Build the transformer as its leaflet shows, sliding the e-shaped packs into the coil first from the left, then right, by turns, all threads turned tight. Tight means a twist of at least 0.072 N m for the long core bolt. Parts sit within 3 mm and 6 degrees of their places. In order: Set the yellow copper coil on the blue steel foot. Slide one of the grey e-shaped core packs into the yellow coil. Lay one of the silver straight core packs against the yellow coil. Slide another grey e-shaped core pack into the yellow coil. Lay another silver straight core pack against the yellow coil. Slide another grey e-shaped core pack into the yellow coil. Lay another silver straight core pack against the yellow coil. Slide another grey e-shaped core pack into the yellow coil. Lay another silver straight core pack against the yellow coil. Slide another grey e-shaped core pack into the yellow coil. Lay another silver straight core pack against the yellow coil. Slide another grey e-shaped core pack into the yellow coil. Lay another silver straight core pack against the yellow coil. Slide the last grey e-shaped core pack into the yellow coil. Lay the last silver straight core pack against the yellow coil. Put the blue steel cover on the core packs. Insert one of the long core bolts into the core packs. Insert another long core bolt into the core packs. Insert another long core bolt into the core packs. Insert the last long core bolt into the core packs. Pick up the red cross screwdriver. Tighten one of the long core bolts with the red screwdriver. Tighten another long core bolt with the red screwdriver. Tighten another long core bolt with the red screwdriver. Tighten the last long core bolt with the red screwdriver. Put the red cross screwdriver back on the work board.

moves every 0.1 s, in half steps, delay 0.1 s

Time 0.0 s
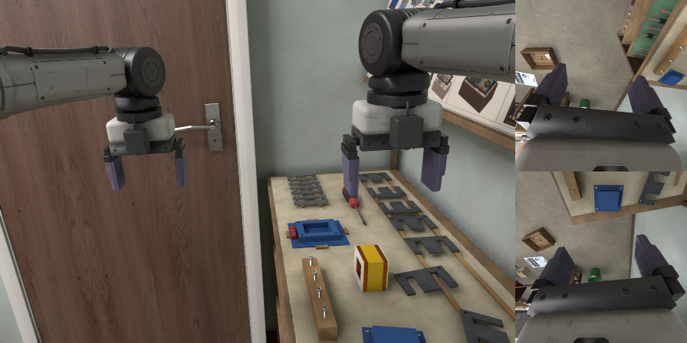C520 R543552371500600500600500503094e563498292 L454559403500600500600500503094e416502331

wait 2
R500498504e482508497
R498498508503500501500e455518493
R495498508e433526488
R498500501e421528488
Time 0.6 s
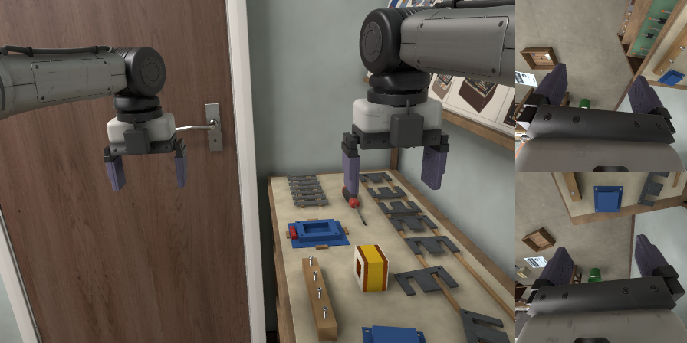C520 R543552372500600501600500503094e555501291 L454559403500600500600500503094e416501331

R502502496499500498500e424524489
R502502492497500499500e439516494
R500502493e465508496
hold
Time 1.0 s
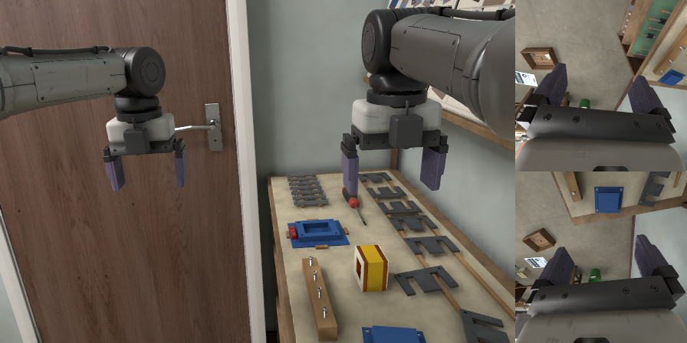C520 R543552371499600500600501503094e543505289 L454559403500600500600500503094e416502331

hold
hold
R477490493499504498500 L488498503497496502500
R449478487499508498500 L472494508493490504500
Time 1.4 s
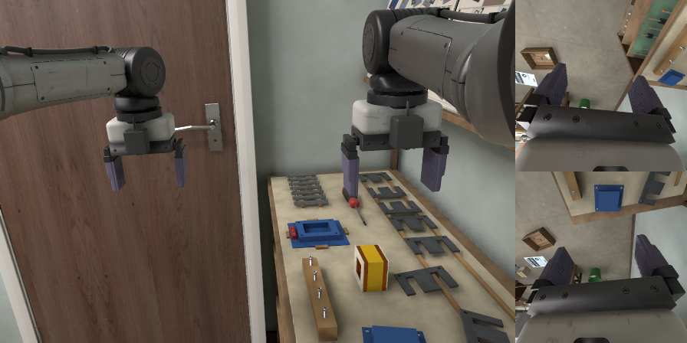C520 R543552371500600500600500503094e542505289 L454559403500600500600500503094e416502331

R412466480500512500500 L448486514488482508500
R391456474500514500500 L429480515481476507500
R380452472500516500500 L408470504473474503500
R379452473500516500500 L398462484470478493500
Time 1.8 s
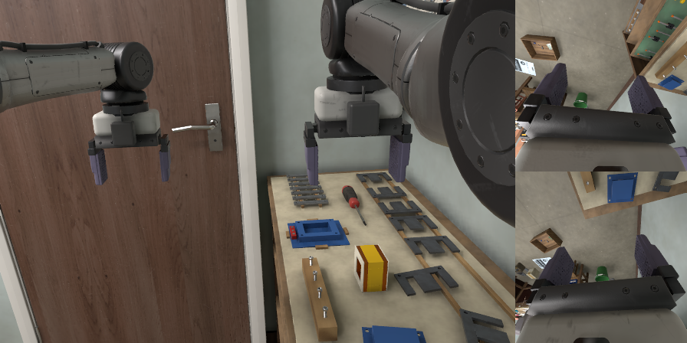C520 R524544366501600500600499494094e528506285 L442556405496599489598505517094e412500336

R379452473500516500500 L413462449479498475500
R379450470500516500500 L437468417493518459500
R381452469500516500500 L463472400510534456500
R384452474500516500500e428488491 L477470401523542462500
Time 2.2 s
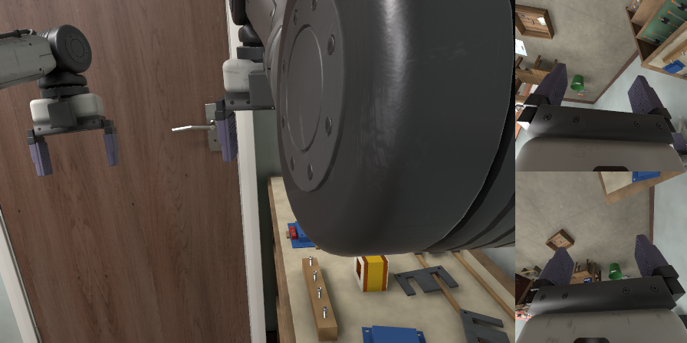C520 R499534360501600500598499482094e510505281 L426548393515596477598488514094e399505321

R403460478500514500500e460492500 L480466406534542471500
R433472484500510500500e485498507 L476460411538540481500
R466486491e499502506 L466450417539538494500
R487496499 L452444424535534506500
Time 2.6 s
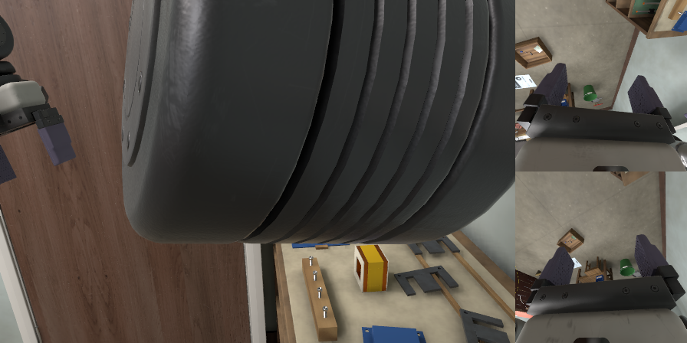C520 R480526356501600500596499473094e505504282 L420540374528596494594471480094e385505296

L431444432525522520500
L416448442515510531500
L424460458503498531500
L441474474493488526500
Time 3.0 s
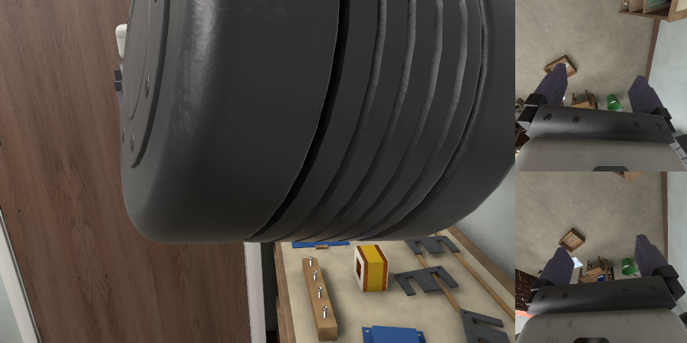C520 R480526356501600500596499473094e505504282 L405529361512599506593491465094e370499283

L462486489490486518500
L477492493490490511500
L491496496
L497500499498498501500
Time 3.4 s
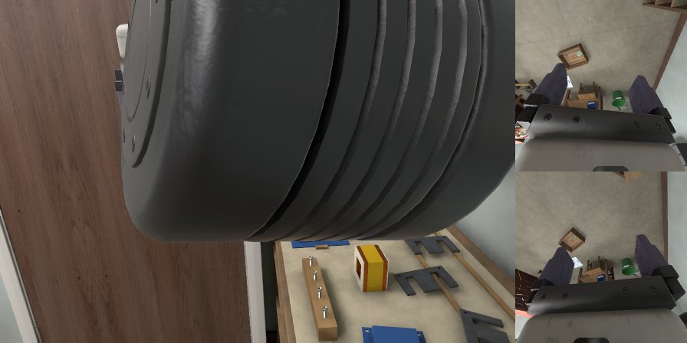C520 R480526356501600500596499473094e505504282 L398526358501600500596500473094e368499284

hold
L500500500
hold
L501500502
L502498506503500501500e521508499
L501496513506502501500e541516498
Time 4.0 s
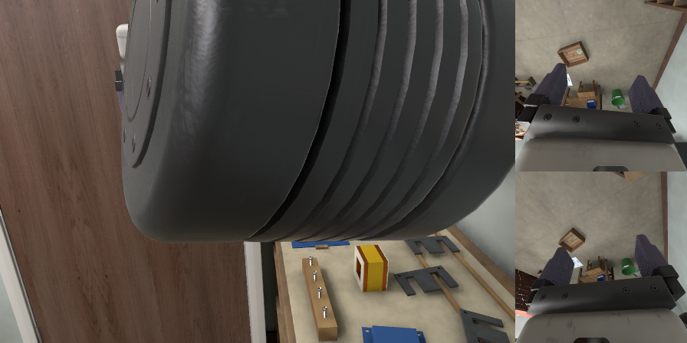C520 R480526356501600500596499473094e505504282 L397526358500600500596500473094e369499284

L504494517507502500500e559520496
L501492521507502500500e572524497
L500492519507500500500e588524496
L499496513506500501500e598522497
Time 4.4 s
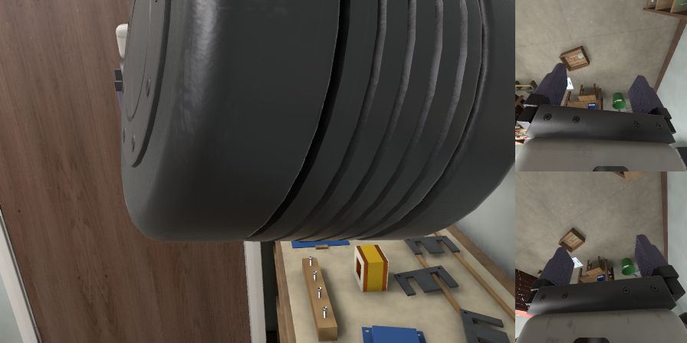C520 R480526356501600500596499473094e505504282 L398525362500600505596501472094e384504283

L496498505502500503500e605516497
L495502496498498504500e606510499
L497504488496498500500e603504501
L500508481493498500500e591500501
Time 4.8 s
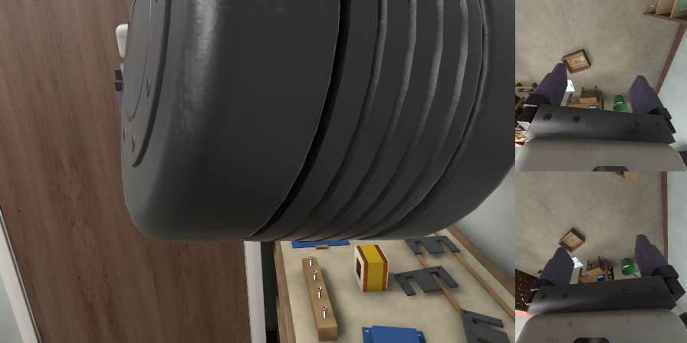C520 R480526356501600500596499473094e505504282 L397524363499600506596502473094e406506283

L502508480493500500500e577496501
L503506482493500500500e559494503
L501504487494500499500e540496503
L501502494e520498502
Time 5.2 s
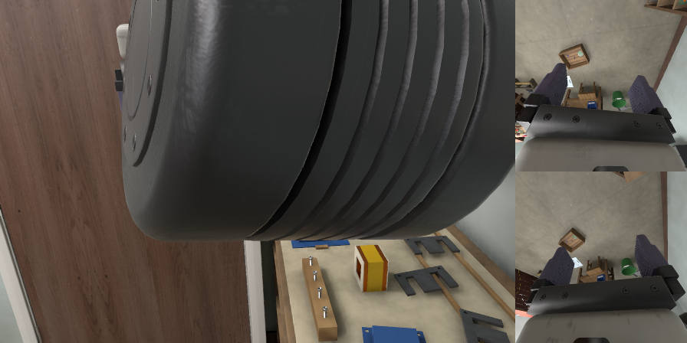C520 R480526356501600500596499473094e505504282 L397526359500600501596500473094e419505284

hold
L500500500
hold
hold
Re509504504
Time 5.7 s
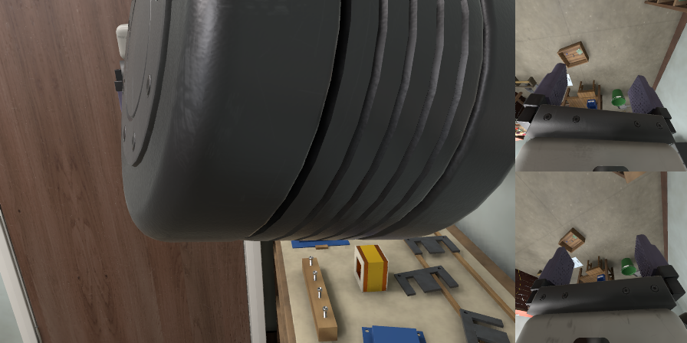C520 R480526356501600500596499473094e505504282 L397526358500600500596500473094e419505284

Re524506511
hold
hold
hold
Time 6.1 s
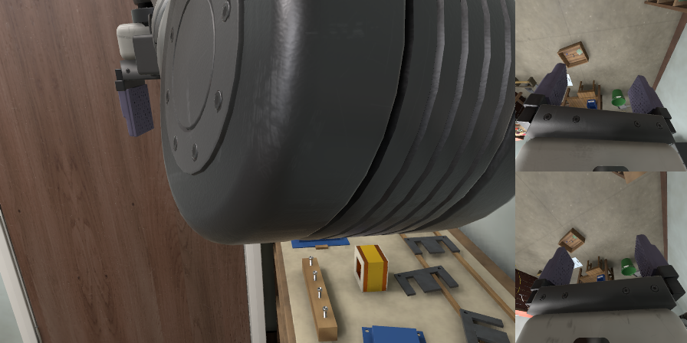C520 R480526356501600500596499473094e508505284 L397526358500600500596500473094e419505284

hold
hold
B502500496
B507500490
B512500481
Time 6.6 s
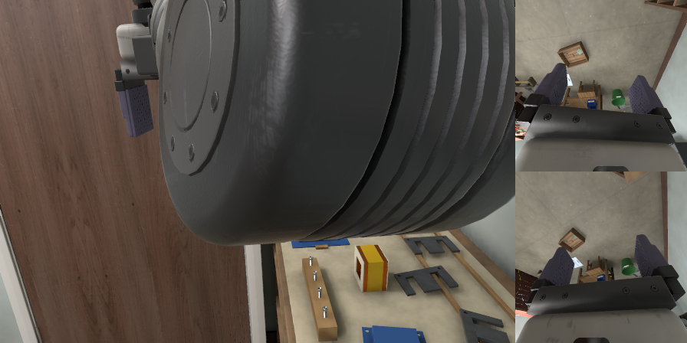C520 R480526356501600500596499472094e508504284 L398526359500600500596500472094e419505285

B518500472
R500500500 B524501464
B529502457
B534503449
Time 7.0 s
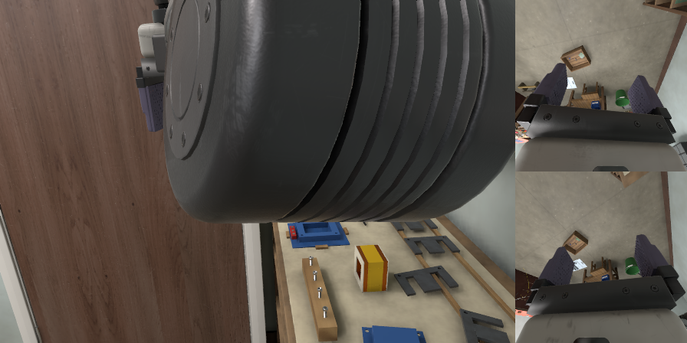C520 R486526363501600500593499464094e506504289 L404526373500600500593500464094e418505299

B539504442
B545506436
B549510431
B553514426
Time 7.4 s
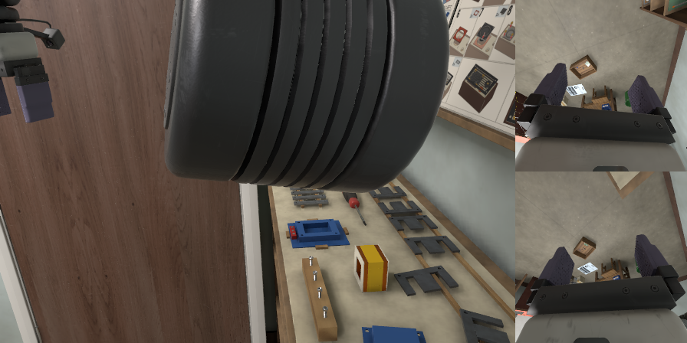C520 R496526375501600500586499449094e503504300 L417526399500600500586500449094e418505326

B556517422
R502500501500500500500 B558521419
B559525416
B559529415
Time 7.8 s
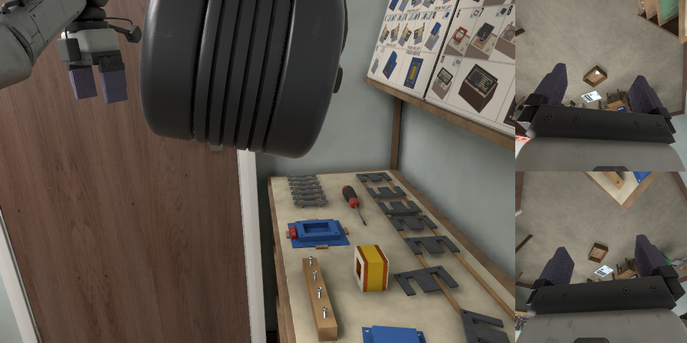C520 R508526391500600500572499430094e497504316 L436526433500600500572500430094e420505361

B557534414
B554537414
R498500499 B552540415
B548542417
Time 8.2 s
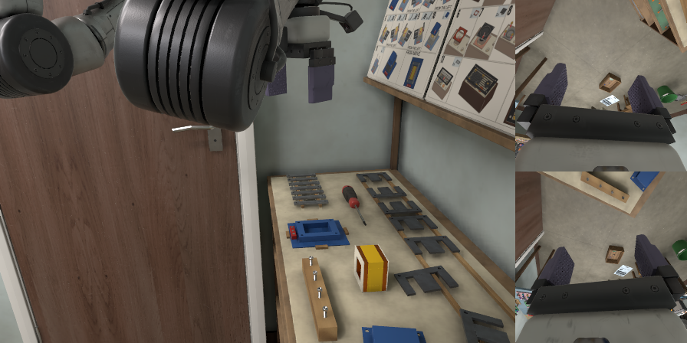C520 R518526406500600500552500415094e488504337 L459526464500600500552500415094e425505399

B543543420
B538542423
B533541427
B528540432
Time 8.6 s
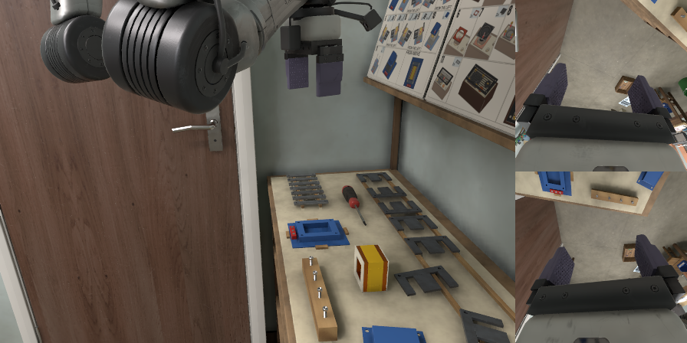C520 R524526418500600500531500405094e478504356 L480526488500600500531500405094e431505431

B523537439
B519533445
B515529452
B511525459
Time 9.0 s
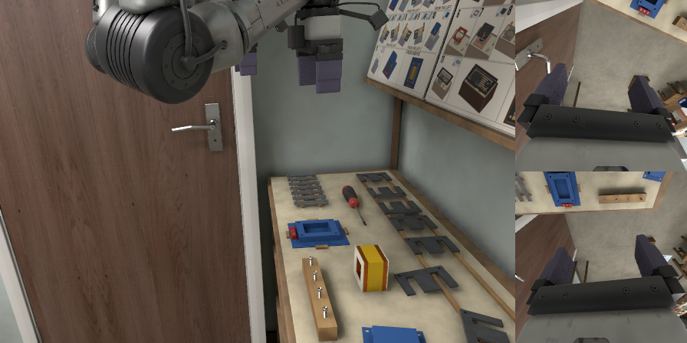C520 R527526424500600500514500401094e471504371 L496526501500600500514500401094e437505452

B508520467
L500500498 B506515475
B504510483
B502505491
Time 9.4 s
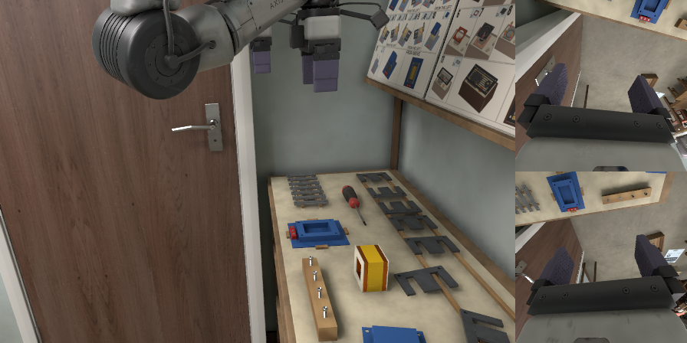C520 R527526427500600499505499400094e467504377 L503526506500600500505500400094e440505462

hold
hold
hold
hold
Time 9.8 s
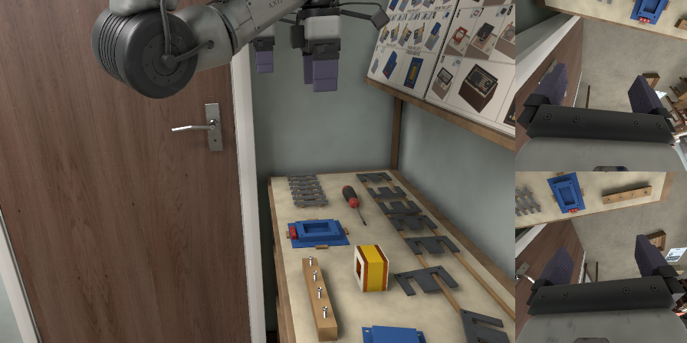C520 R527526427500600499504499400094e467504378 L504526506500600500504500400094e440505462

hold
R500502500 L500502500
R500510500e500510500 L500510500e500510500
R500520500e500520500 L500520500e500520500
R500528500e500530500 L500528500e500530500
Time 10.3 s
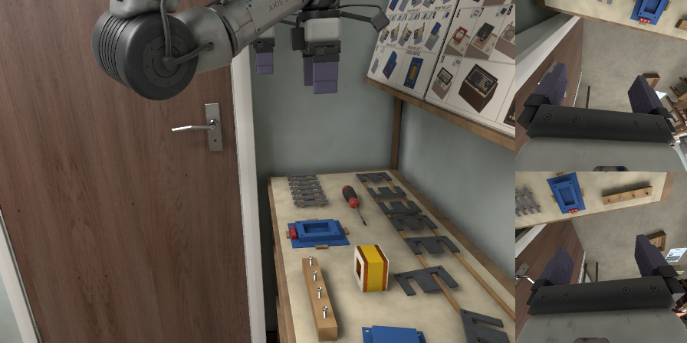C520 R527529427500600499504499400094e467506378 L504528506500600500504500400094e440507462

R500534500e500536500 L500534500e500536500
R500544500e500542500 L500544500e500542500
R500552500e498544499 L500552500e498544499
R500552500e498544499 L500552500e498542499
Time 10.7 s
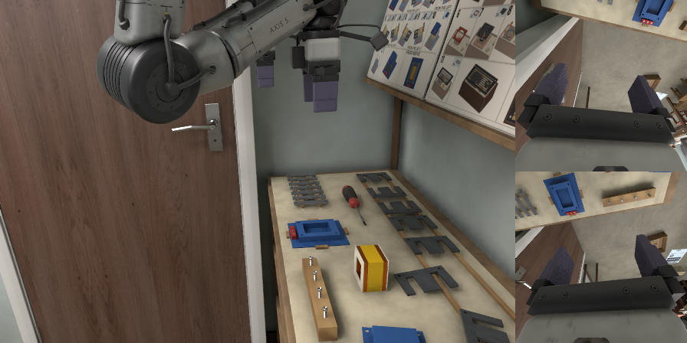C520 R527538427500600499504499400094e467515377 L504537506501600500504500400094e439515462

R500546500e499542498 L500546500e498542501
R500542500e500542500 L500542500e500542500
R500540500e500542500 L500542500e500542500
R500542500e500542500 L500542500e500542500
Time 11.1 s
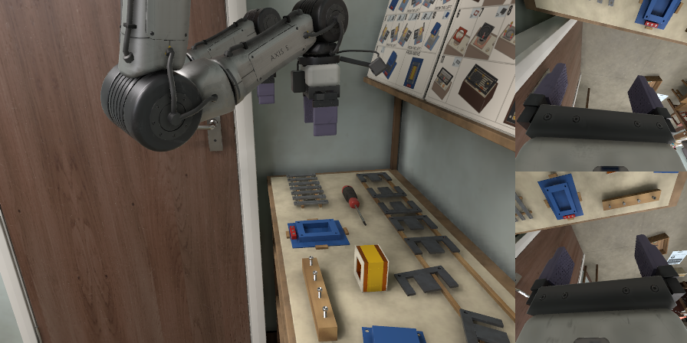C520 R527547427500600499504499400094e466523377 L504547506500600500504500400094e439524462

R500542500e500542500 L500540500e500542500
R500542500e500542500 L500542500e500542500
R500542500e500542500 L500542500e500542500
R500540500e500542500 L500540500e500542500
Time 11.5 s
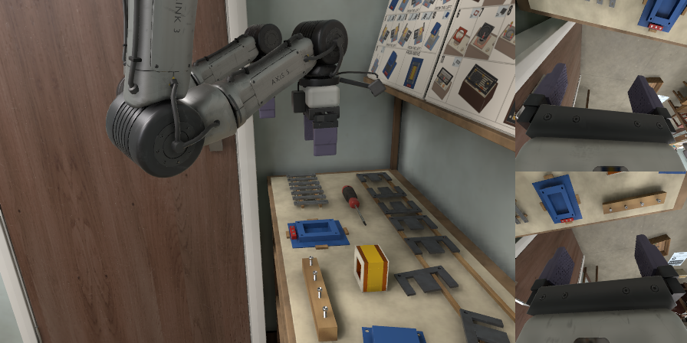C520 R527556427500600499504499400094e466532377 L504556506500600500504500400094e439533462

R500542500e500542500 L500542500e500542500
R500542500e500542500 L500542500e500542500
R500540500e500542500 L500540500e500542500
R500542500e500542500 L500542500e500542500
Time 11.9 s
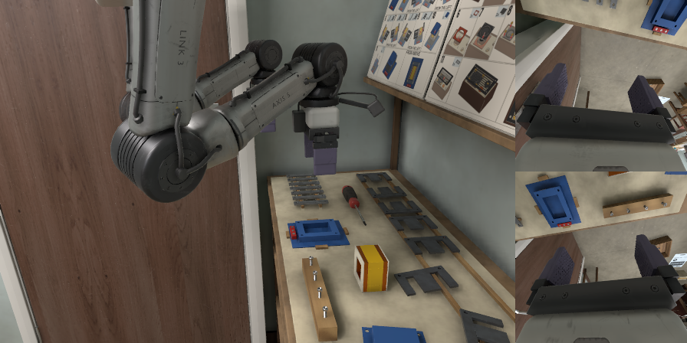C520 R527565427500600499504499400094e466541377 L504564506500600500504500400094e439542462

R500542500e500542500 L500542500e500542500
R500542500e500542500 L500542500e500542500
R500540500e500542500 L500540500e500542500
R500540500e500542500 L500540500e500542500
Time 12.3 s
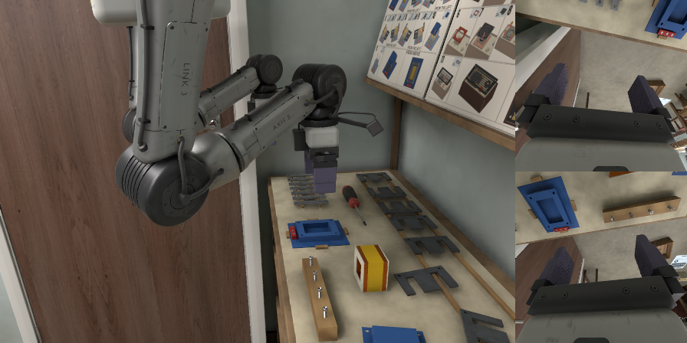C520 R527574427500600499504499400094e466550377 L504573506500600500504500400094e439551462

R500540500e500542500 L500540500e500542500
R500542500e500542500 L500542500e500542500
R500542500e500542500 L500542500e500542500
R500542500e500542500 L500542500e500542500
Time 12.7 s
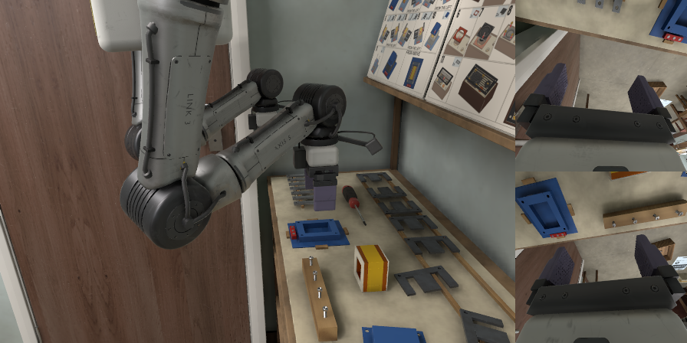C520 R527582427500600499504499400094e466559377 L504582506500600500504500400094e439559462

R500542500e500542500 L500542500e500542500
R500542500e500542500 L500542500e500542500
R500540500e500542500 L500540500e500542500
R500534500e501542502 L500534500e502542501
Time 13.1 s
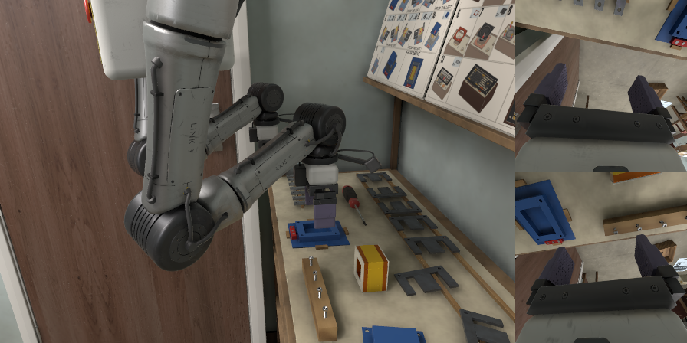C520 R527591427500600499504499400094e466568377 L504591506500600500504500400094e439568462

R500526500e503540503 L500526500e504540501
R501516502e503526503 L500516500e502526501
R500508500e501510502 L500508500e500510500
hold
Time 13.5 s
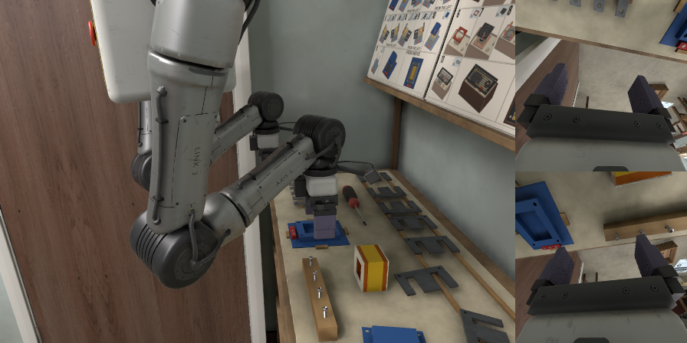C520 R527595427500600499504499400094e467573378 L504594506501600500504500400094e440574462

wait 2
E501500
E516504
E545510
E578517
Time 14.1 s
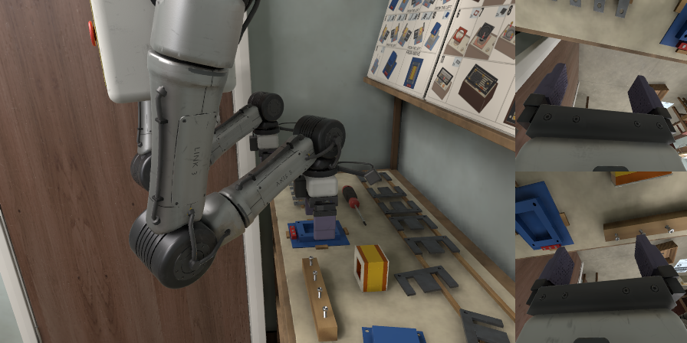C520 R527595427500600499504499400094e467573378 L504595506500600500504500400094e440574462

E602523
E609524
E594521
E563514
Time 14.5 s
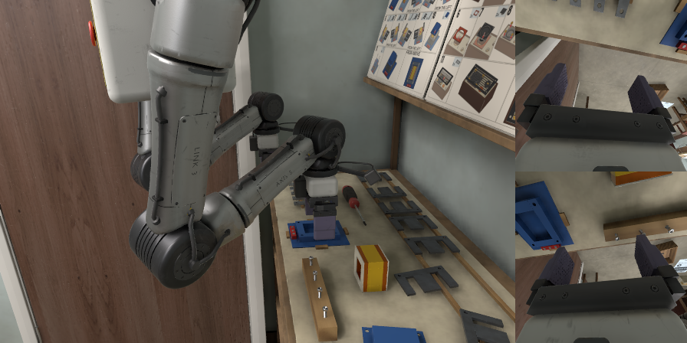C520 R527595427500600499504499400094e467573378 L504595506500600500504500400094e440574462

hold
hold
hold
hold
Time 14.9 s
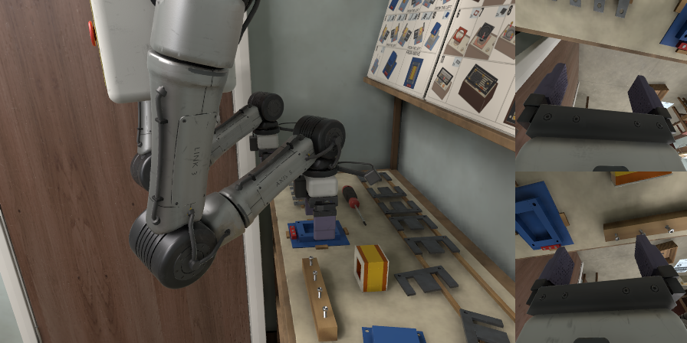C520 R527595427500600499504499400094e467573378 L504595506500600500504500400094e440574462

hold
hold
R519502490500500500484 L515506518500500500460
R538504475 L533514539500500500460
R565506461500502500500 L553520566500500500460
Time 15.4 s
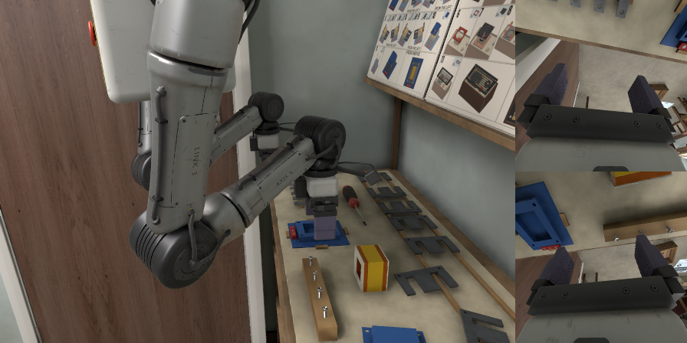C520 R529595425500600499504499400094e469574377 L505596508500600500504500400094e443575465

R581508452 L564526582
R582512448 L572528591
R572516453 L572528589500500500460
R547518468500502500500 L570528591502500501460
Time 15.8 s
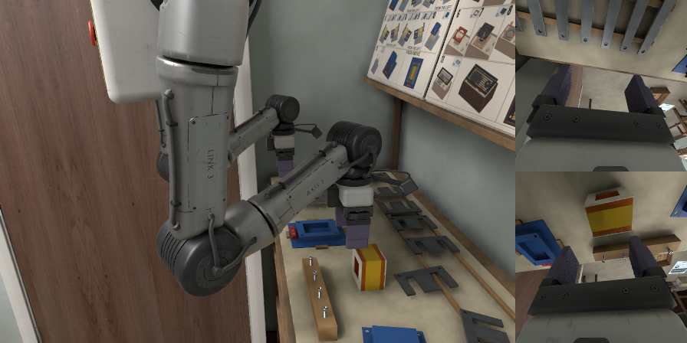C520 R545597415500600499503499400078e480576374 L519601525500600499504499400073e457576481

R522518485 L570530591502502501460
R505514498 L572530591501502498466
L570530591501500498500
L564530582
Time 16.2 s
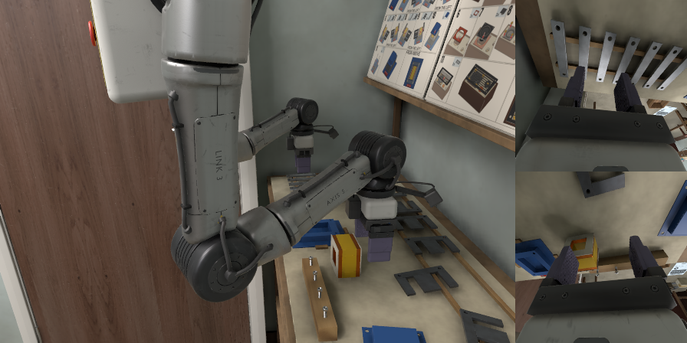C520 R550600412500600500502500400078e482576373 L534607544500600499503499400037e472572497

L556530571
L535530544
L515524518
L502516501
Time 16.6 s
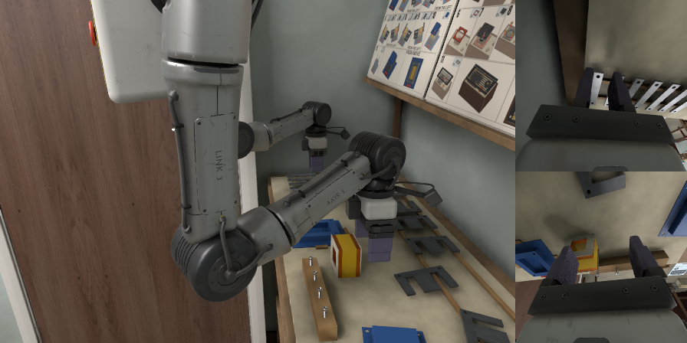C520 R550600413500600500502500400078e482576373 L544613557500600499504499400026e480568506

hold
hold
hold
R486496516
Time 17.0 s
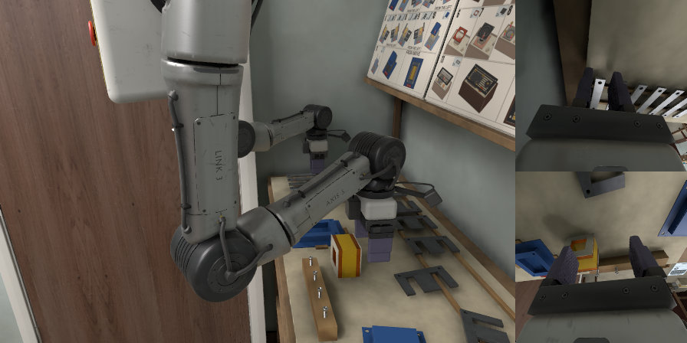C520 R550600412500600499502499400078e482576373 L544615556500600500504500400026e480568505

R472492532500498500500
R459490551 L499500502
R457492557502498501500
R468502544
